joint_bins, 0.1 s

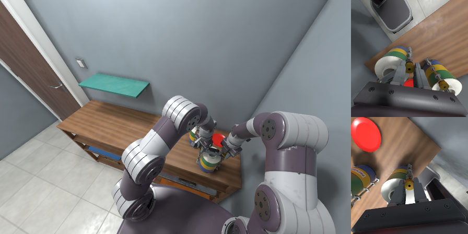R joints -6 21 22 105 0 30 -131, 423 -153 209, 1 1 -100, -70 -72 -1, 24. L joints -29 28 20 95 1 37 -16, 420 -11 211, 0 -1 -100, 70 71 0, 24. Torso joints 785. Base. Camera 20 24 863, 66 22 -71, 31 -95 0

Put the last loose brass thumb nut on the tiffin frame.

128 128 128 128 127 128 162 0 128 128 128 128 128 128 94 0 128 128 128 128
